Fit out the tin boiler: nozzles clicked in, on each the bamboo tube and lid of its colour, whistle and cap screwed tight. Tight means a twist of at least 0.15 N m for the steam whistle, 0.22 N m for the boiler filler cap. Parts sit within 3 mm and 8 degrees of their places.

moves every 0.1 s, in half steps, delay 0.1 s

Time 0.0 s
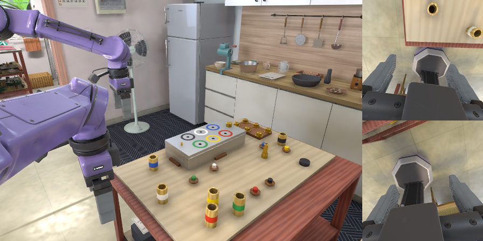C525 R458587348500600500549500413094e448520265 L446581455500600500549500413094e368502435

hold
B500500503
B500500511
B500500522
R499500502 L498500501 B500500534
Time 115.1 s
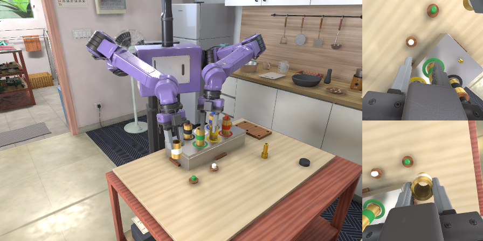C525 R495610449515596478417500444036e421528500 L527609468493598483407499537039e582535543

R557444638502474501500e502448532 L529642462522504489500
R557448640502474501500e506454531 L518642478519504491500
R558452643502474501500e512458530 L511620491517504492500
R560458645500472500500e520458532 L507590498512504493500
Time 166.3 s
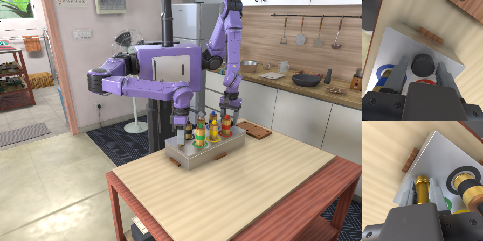C525 R499626481500600500514500599027e417562493 L558626527500600500586500449054e556497566

L500500500500490500500
L500500500500498500460
L500500500500500500460
L500500500500500500460
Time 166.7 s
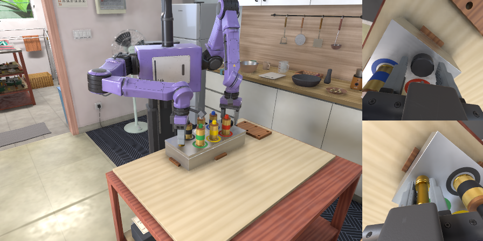C525 R499626481500600500513500599027e417562493 L558626527500600500591500459054e553497566

hold
hold
hold
L498498499500500500490
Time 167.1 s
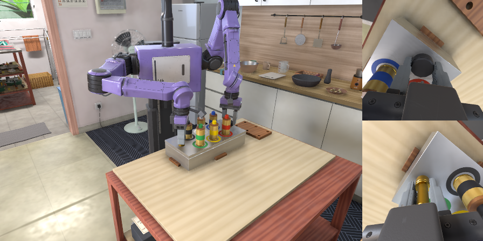C525 R499626481500600500512500599027e417562493 L558626527500600500591500459041e553497566

L498498499500500500490
L498498499500500500490
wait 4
R498500499500516500500 L498500499500516500500e495500496
R498502499500536500500 L498502499500536500500
R498502499500574500500e504486499 L498502499500574500500
R500502500500606500500 L498502499500608500500
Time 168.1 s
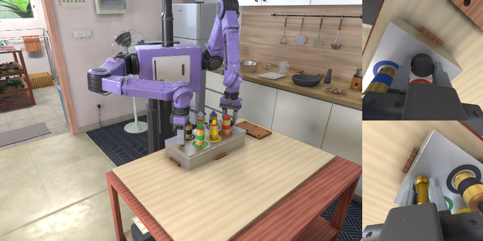C525 R499626481500600500522500597027e417561493 L558626527500600500587500450041e553497565

R500502500500632500500 L500502500500632500500
R500502500500644500500e504466501 L500502500500644500500
R499502502500648500500 L500502500500648500500e572514518
R499502502500650500500 L500502500500650500500
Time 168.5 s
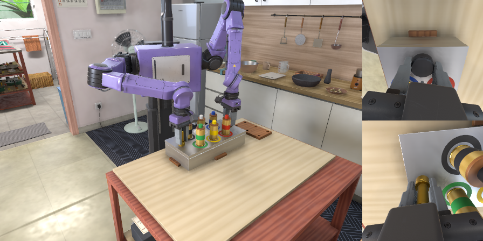C525 R499626481500600500579500562027e418557493 L558626527500600500536500407041e559497567

R499502502500650500500 L500502500500650500500e583524523
R499502502500650500500 L500502500500650500500
R499502502500650500500e511458505 L499502498500650500500e587536524
R501500502500650500500 L499500498500650500500
